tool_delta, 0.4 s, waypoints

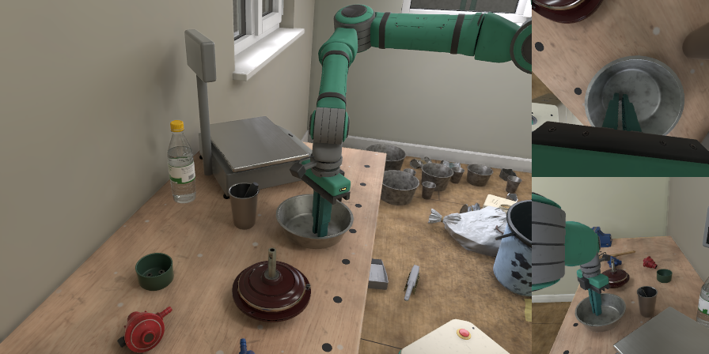R 136 614 812, 0 100 0, -49 0 87, 8. Camera 637, 0 50 87, 100 -1 0

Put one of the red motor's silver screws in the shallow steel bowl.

R500500500500500500515
